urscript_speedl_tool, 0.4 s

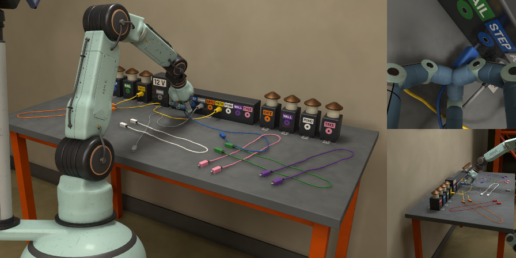R -21 545 1581, 17 84 52, 98 -10 -16, 0, tips 0 -6 133, 7 4 130, -5 8 134. Base. Camera 582, 1 37 93, 100 -2 0

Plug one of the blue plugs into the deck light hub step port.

speedl(in_tool([0.004, 0.001, 0.003, -0.02, 0.01, 0.03]), a=5)
rq_move(255)
set_thumb([0.000, -0.010, 0.012])
set_index([0.011, 0.007, 0.014])
set_middle([-0.011, 0.006, 0.017])
set_base([0.000, 0.000, 0.000])
